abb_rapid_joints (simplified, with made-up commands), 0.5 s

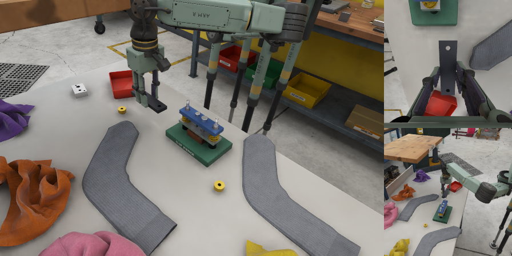R joints -75 110 79 109 68 94 -132, 654 133 75, 0 0 -100, 100 10 0, 34. Torso joints 540. Base. Camera 959 652 480, -52 -55 -66, -77 64 7
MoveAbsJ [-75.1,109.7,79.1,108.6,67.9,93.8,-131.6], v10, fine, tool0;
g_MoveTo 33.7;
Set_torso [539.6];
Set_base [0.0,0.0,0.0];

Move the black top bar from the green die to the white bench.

MoveAbsJ [-74.4,106.4,84.7,112.1,72.8,88.7,-133.8], v150, fine, tool0;
g_MoveTo 23.3;
Set_base [0.1,0.0,0.0];
